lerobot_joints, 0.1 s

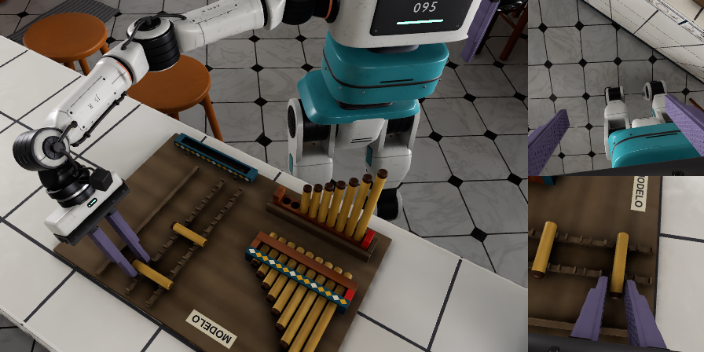R joints 69 74 -65 45 -68 85 99, 481 -607 942, 33 38 -87, 75 -66 0, 23. L joints 138 32 -91 110 -43 98 -98, 289 97 1200, 0 0 -100, 0 -100 0, 128. Torso joints 372. Base. Camera 894 -470 1668, -62 14 -77, 17 98 4
{"right_j1.pos": 69.4, "right_j2.pos": 74.3, "right_j3.pos": -64.7, "right_j4.pos": 44.9, "right_j5.pos": -68.0, "right_j6.pos": 84.7, "right_j7.pos": 99.0, "right_grip.pos": 18, "left_j1.pos": 138.4, "left_j2.pos": 31.8, "left_j3.pos": -90.9, "left_j4.pos": 110.0, "left_j5.pos": -42.6, "left_j6.pos": 98.1, "left_j7.pos": -98.4, "left_grip.pos": 100, "t1.pos": 372.1, "forward.pos": 0.0, "left.pos": 0.0, "turn_left.pos": 0.0}

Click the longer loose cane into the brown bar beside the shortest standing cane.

{"right_j1.pos": 69.6, "right_j2.pos": 74.2, "right_j3.pos": -64.8, "right_j4.pos": 44.8, "right_j5.pos": -68.3, "right_j6.pos": 84.9, "right_j7.pos": 99.1, "right_grip.pos": 0, "left_j1.pos": 138.4, "left_j2.pos": 31.8, "left_j3.pos": -90.9, "left_j4.pos": 110.0, "left_j5.pos": -42.6, "left_j6.pos": 98.1, "left_j7.pos": -98.4, "left_grip.pos": 100, "t1.pos": 372.2, "forward.pos": -0.1, "left.pos": 0.0, "turn_left.pos": 0.0}
